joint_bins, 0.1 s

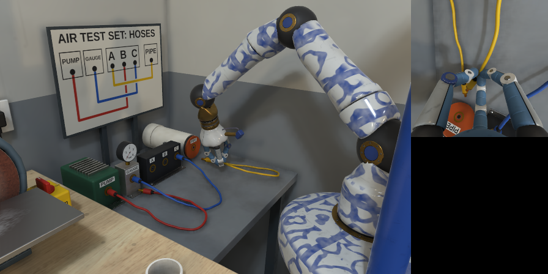R joints 0 45 23 93 -45 55 -51, 568 54 37, 8 -33 -94, -11 94 -33, 1, tips 0 -11 147, 7 5 145, -2 6 147. Torso joints 521. Base. Camera -265 607 506, 80 -48 -36, -51 -86 1

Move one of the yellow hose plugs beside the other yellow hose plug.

134 128 131 132 130 120 125 24 128 130 127 127 127 126 129 127 126 128 128 128 128
